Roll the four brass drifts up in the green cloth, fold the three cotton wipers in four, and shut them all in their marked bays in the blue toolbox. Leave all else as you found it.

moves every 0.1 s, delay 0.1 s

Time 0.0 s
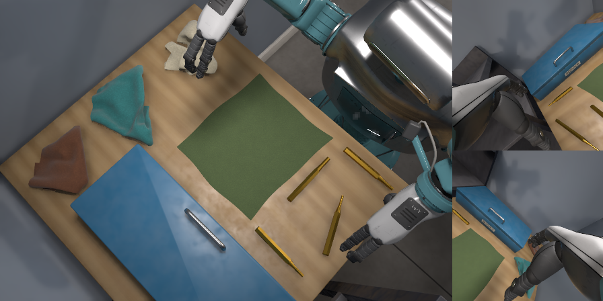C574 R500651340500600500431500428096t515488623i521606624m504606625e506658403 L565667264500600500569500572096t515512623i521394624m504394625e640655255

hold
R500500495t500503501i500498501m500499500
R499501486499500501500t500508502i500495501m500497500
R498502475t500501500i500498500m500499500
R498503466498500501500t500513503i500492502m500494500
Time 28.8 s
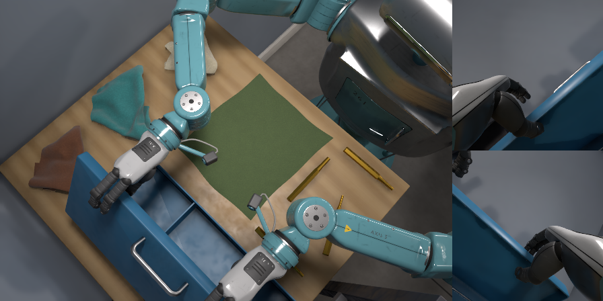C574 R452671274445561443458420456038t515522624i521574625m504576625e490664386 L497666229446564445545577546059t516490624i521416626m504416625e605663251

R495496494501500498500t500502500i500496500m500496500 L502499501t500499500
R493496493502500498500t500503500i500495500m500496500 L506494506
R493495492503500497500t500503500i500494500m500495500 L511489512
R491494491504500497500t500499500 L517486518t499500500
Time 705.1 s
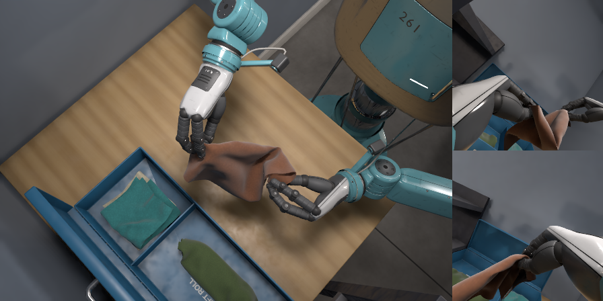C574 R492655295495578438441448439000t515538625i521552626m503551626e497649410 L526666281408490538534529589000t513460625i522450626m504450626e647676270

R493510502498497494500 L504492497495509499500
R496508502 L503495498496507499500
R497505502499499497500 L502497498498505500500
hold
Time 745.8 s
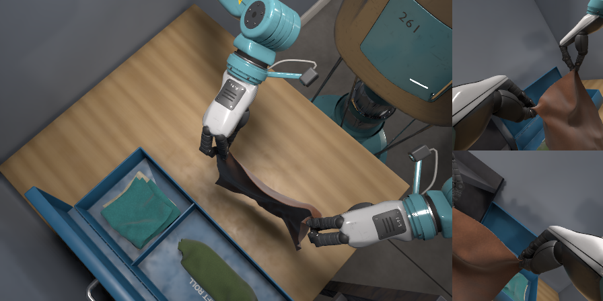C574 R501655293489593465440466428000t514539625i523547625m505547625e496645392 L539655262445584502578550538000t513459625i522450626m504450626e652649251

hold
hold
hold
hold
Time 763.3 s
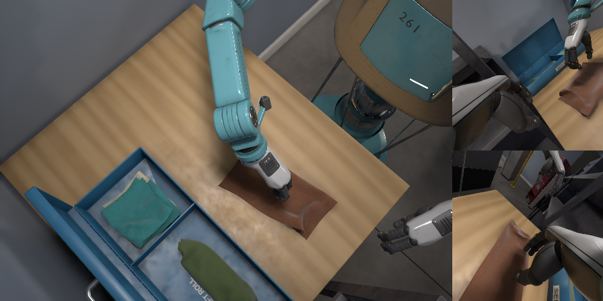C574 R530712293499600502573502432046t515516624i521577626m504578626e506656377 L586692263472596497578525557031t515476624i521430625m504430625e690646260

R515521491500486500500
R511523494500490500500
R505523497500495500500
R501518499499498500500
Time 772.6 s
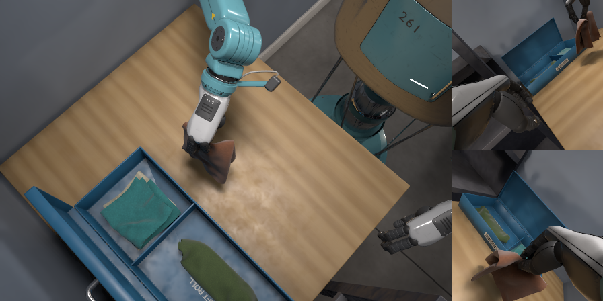C574 R491682305490598486446483418000t514536625i521551626m504550626e497649404 L586692263472596497578525557031t515476624i521430625m504430625e690646260

R487500504497514502500
R487500504498514502500
R488500503498512502500
R489500502498511502500
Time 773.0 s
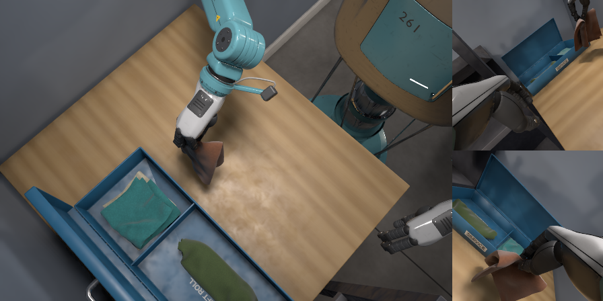C574 R485681306484598485431478431000t514536625i521551626m504550626e497650403 L586692263472596497578525557031t515476624i521430625m504430625e690646260

R492500502499508502500
R495500501500506502500
R497500501500503501500
hold
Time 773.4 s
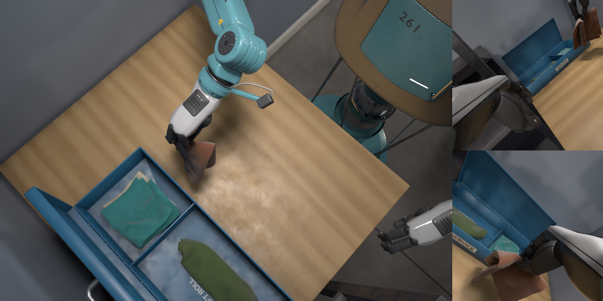C574 R483681307481597485426476437000t514536625i521550626m504550626e498651402 L587692263472596497578525557031t515476624i521430625m504430625e690646260

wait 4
R500500500
hold
hold
hold
R500501500 L498499500
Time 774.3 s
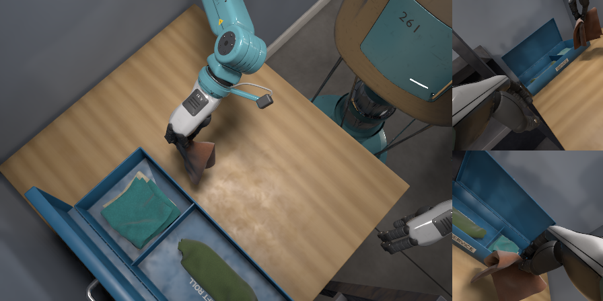C574 R483681307481597485426476437000t514536625i521550626m504550626e498651402 L586692263472596497578525557031t515476624i521430625m504430625e690646260

L495499500t500501500i500499500m500499500
R499502500 L491497499499500500500
R499503500 L487496499
R498505500 L482494499499501500500t500501500i500499500m500499500
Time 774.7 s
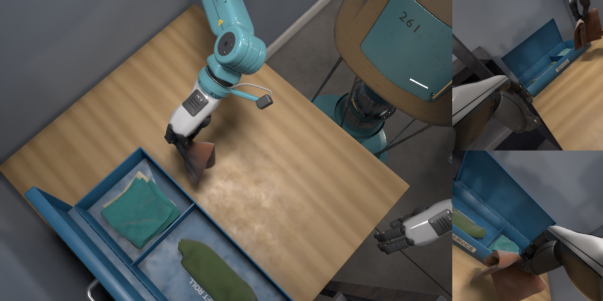C574 R482682307481597485426476437000t514536625i521550626m504550626e498652402 L583691263472596496578525557033t515477624i521430625m504430625e687649259

R498506500499500500500e499499502 L479494499498501500500t500502500i500498500m500498500
R498506500 L476492499
R498506500 L474492499498500500500t500502500i500498500m500498500
R497507499 L472491498497500501500
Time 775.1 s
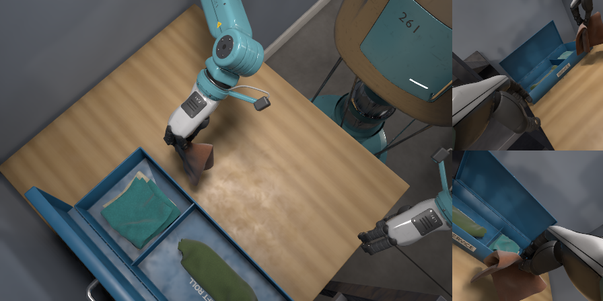C574 R481685307481597485426476438000t514536625i521550626m504550626e498652403 L573688263472596494579526556036t515479624i521428625m504428625e676654257

R498507499 L472491498t500502500i500499500m500499500
R498507500499500500500 L472491498498500501500i500499500m500499500
R497507500 L473491499497501500500i500499500m500499500
R497507500 L475492499i500499500m500499500
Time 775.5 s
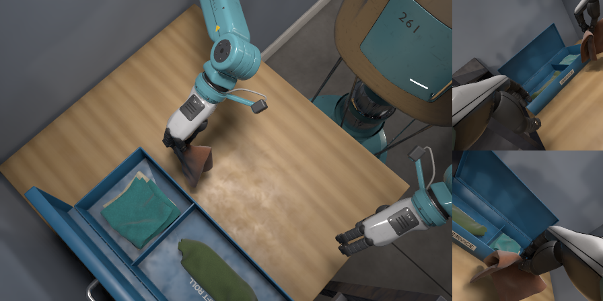C574 R480688307481597484426475438000t514536625i521550626m504550626e498653403 L561684262471595491579529554039t515480624i521426625m504426625e663658256

R498506500 L478493499498500501500t500501500i500499500m500499500
R499505500 L481494499i500499500
R499503500499500501500 L485495499499500500500
R499502500 L489496499499500500500
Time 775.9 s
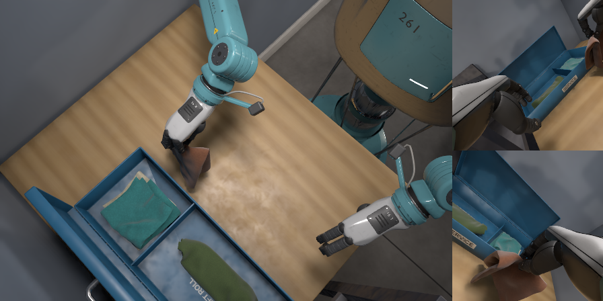C574 R480690307481597483426474438000t514536625i521550626m504550626e499654403 L553682261471595489579530554041t515481624i521425626m504425625e654659256

L494498500
R500501500 L497499500
hold
L500500500
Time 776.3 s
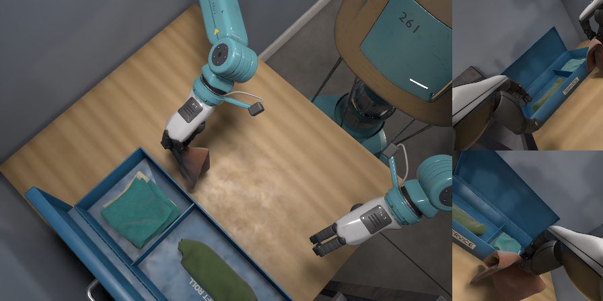C574 R479690307480597483426474438000t514536625i521550626m504550626e499654404 L551681261471595489579530553041t515481624i521425626m504425625e652660256

hold
hold
hold
hold
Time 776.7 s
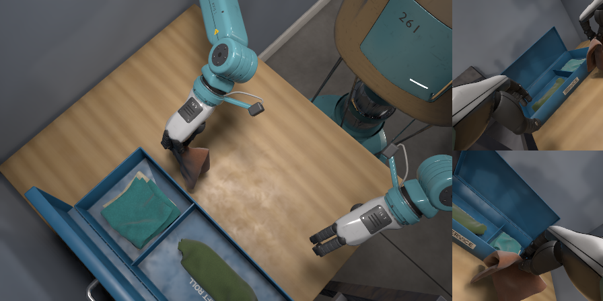C574 R479690307480597483426474438000t514536625i521550626m504550626e499654404 L551681261471595489579531553041t515481624i521425626m504425625e652660256

R500499500e498501500 L500499500e500499497
Re497503499 Le499501495
Re496506499 Le498505495
Re496508499 Le497507496
Re496509498 Le496509495
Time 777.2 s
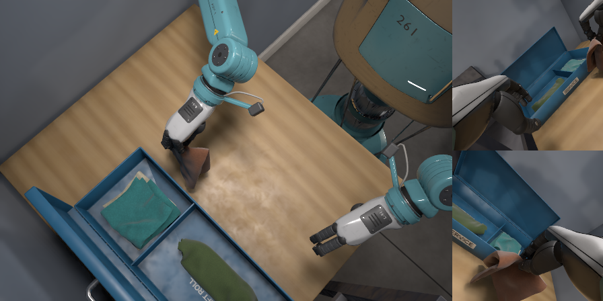C574 R480690307480597483426474438000t514536625i521550626m504550626e498656403 L551681261471595489579531553041t515481624i521425626m504425625e651661254

Re495510498 Le495510494
R500499500e494511498 L500499500e494511493
Re493512497 Le493512493
R500499500e493513496 Le492513492
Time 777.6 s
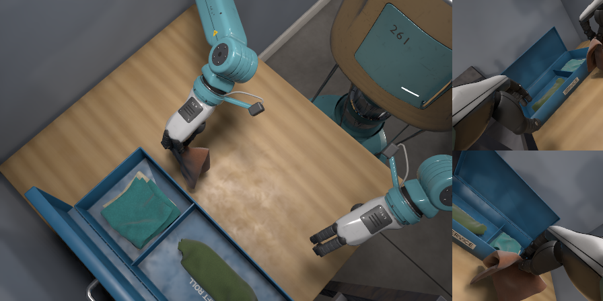C574 R480690307480597483426474438000t514536625i521550626m504550626e495661402 L551681261471595489579531553041t515481624i521425626m504425625e649666252

Re493514496 Le491513492
Re493514495 Le490513492
Re493514495 Le490513492
Re493514494 Le489513492
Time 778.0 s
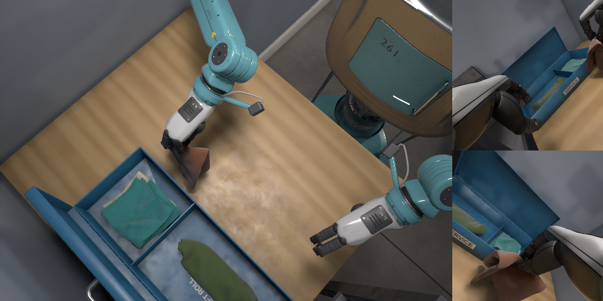C574 R479690307480596483426474438000t514536625i521550626m504550626e492667401 L551681261471595489579531553041t515481624i521425626m504425625e645672248

Re493514494 Le489512492
Re493513494 Le489512492
Re493513493 Le488512493
Re493513493 Le488511493
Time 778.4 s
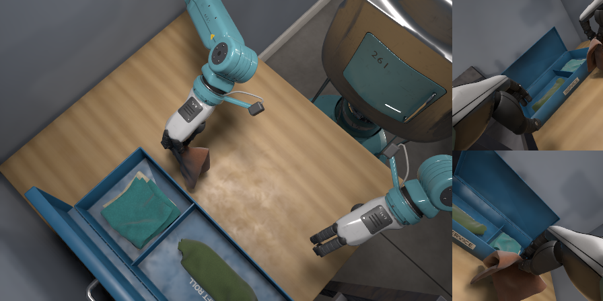C574 R479690307480597483426474438000t514536625i521550626m504550626e489673398 L551681261471595489579531553041t515481624i521425626m504425625e640677245

R500500500e493513493 L500500500e488510492
R500501500e493512493 Le489509493
Re495510493 Le490508494
Re496508494 Le492507496
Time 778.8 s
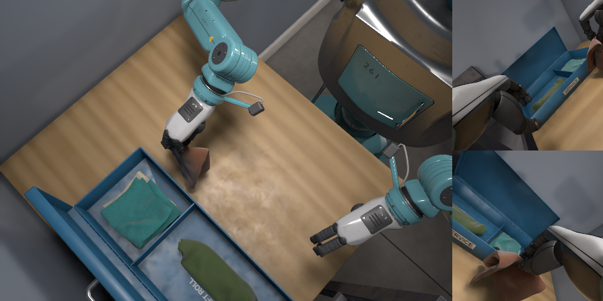C574 R479690307480597483426474438000t514536625i521550626m504550626e487678395 L551681261471595489579531553041t515481624i521425626m504425625e635681242

Re496506495 L500501500e494506497
R500501500 Le495504497
hold
R500501500
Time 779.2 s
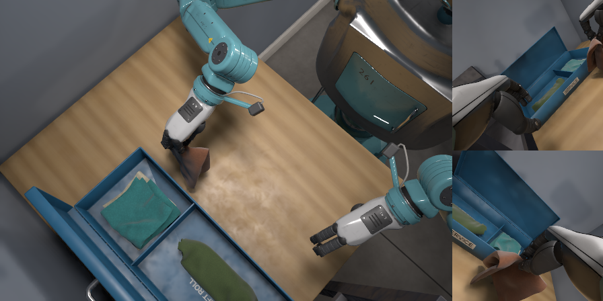C574 R479690307480597483426474438000t514536625i521550626m504550626e486680394 L551681261471595489579531554041t515481624i521425626m504425625e633682241

hold
hold
hold
hold
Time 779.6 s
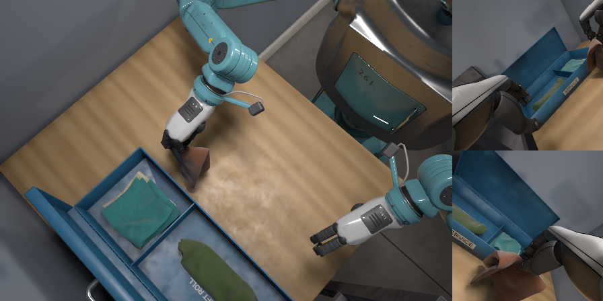C574 R479690307480597483426474438000t514536625i521550626m504550626e486680394 L551681261471595489579531553041t515481624i521425626m504425625e633682241

hold
hold
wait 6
R498501498
R495501496
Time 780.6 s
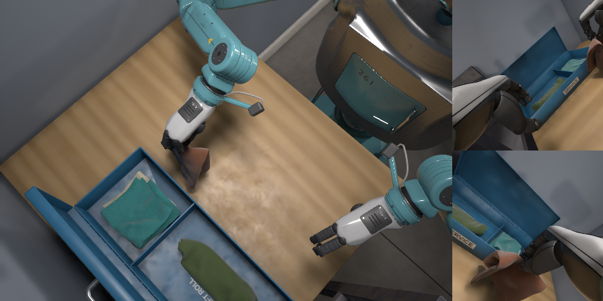C574 R479691307480597483426474438000t514536625i521550626m504550626e486680394 L551681261471595489579531553041t515481624i521425626m504425625e633682241

R492502493
R491503491
R490503490
R490503490
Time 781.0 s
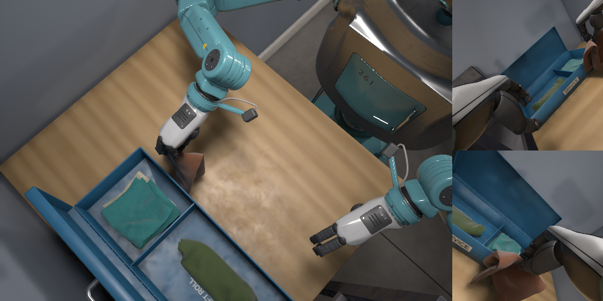C574 R475692303480597483426474438000t514536625i521550626m504550626e486681392 L551681261471595489579531553041t515481624i521425626m504425625e633682241

R490503490500500500500
R490504490
R490504490
R490503491
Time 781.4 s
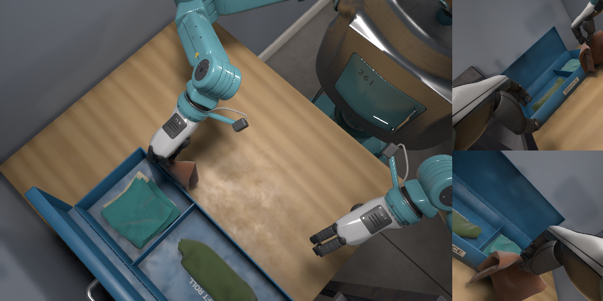C574 R471693299481597483426474438000t514536625i521550626m504550626e486681389 L551681261471595489579531553041t515481624i521425626m504425625e633682241

R490503490
R490504490500500500500
R490504490
R490504490
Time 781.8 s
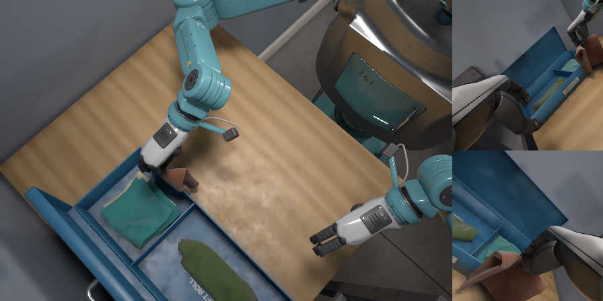C574 R467695295481597484426475438000t514536625i521550626m504550626e487682386 L551681261471595489579531553041t515481624i521425626m504425625e633682241

R491504490500500500500
R491504490
R490504490
R490505490
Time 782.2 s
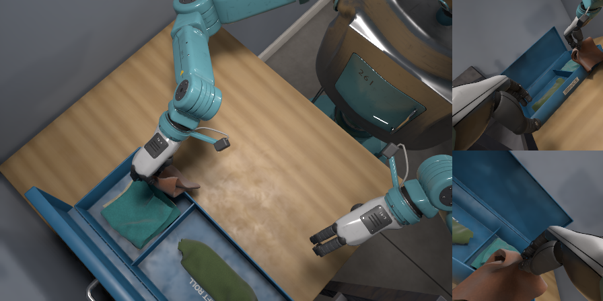C574 R463696290481597484426475438000t514536625i521550626m504550626e487682382 L551681261471595489579531553041t515481624i521425626m504425625e633682241

R491505491500499500500
R491505490
R491505490
R491505490501500500500
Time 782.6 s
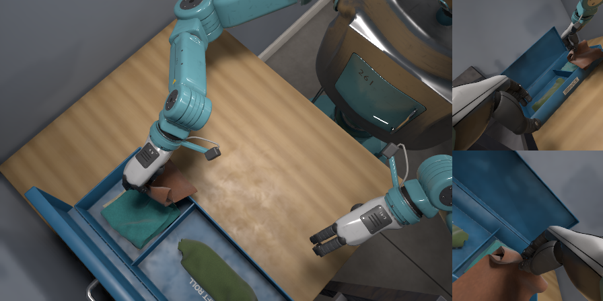C574 R459699286481597484426475437000t514536625i521550626m504550626e488682379 L551681261471595489579531553041t515481624i521425626m504425625e633682241

R492505491
R493504493500499500500
R494503495
R496501496
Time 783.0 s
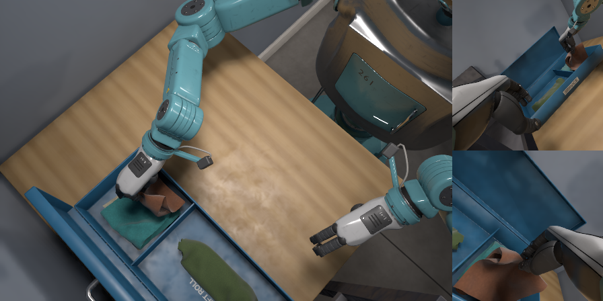C574 R456700283482597485427476436000t514536625i521550626m504550626e489682376 L551681261471595489579531553041t515481624i521425626m504425625e633682241

hold
hold
R500500500
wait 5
R498501499500500499500
